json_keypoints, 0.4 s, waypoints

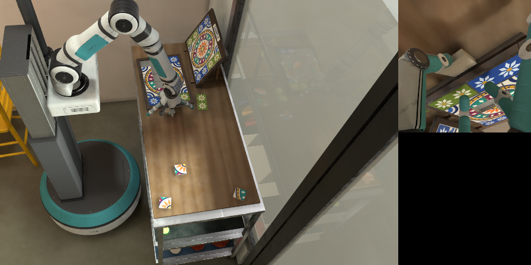R 483 24 59, -1 28 -96, -6 96 28, 64, tips 0 -40 147, 111 -36 131, 24 32 147, -24 32 146, -111 -36 130. Base. Camera 300 -1087 1539, 17 52 -83, 98 -18 9
{"arm": {"points": [484.4, -9.3, 174.0, 485.3, -15.9, 47.0, 480.5, 64.6, 70.6], "thumb": [0.0, -40.4, 146.8], "index": [111.2, -36.2, 130.7], "middle": [23.9, 32.2, 146.8], "ring": [-23.6, 31.8, 146.4], "little": [-110.9, -36.0, 130.3]}, "base": [0.0, 0.0, 0.000]}

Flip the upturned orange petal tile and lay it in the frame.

{"arm": {"points": [484.0, 10.2, 185.4, 484.7, -3.9, 59.5, 480.2, 75.3, 76.8], "thumb": [0.0, -35.4, 145.8], "index": [111.1, -36.3, 130.8], "middle": [23.5, 31.6, 146.7], "ring": [-23.8, 31.8, 146.4], "little": [-111.0, -36.1, 130.2]}}
